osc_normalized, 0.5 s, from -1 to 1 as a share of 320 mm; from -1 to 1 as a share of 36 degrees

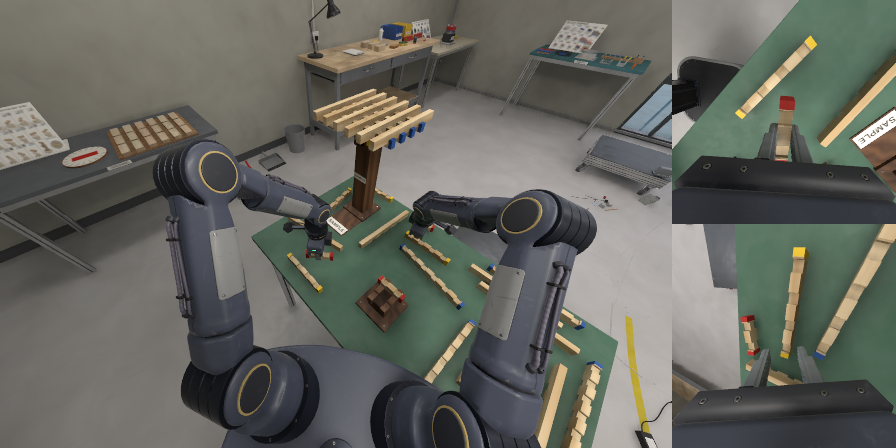R 639 -193 103, 35 -15 -92, -85 36 -39, 38. L 460 156 110, 0 0 -100, 100 8 0, 17. Base. Camera 50 15 772, 64 13 -76, 20 -98 0

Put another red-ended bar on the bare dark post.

[0.301, -0.115, -0.076, 0.000, 0.000, 0.000, 0.31, -0.155, -0.314, 0.054, 0.004, 0.007, -0.513, 1.00, 0.000, 0.000, 0.000]
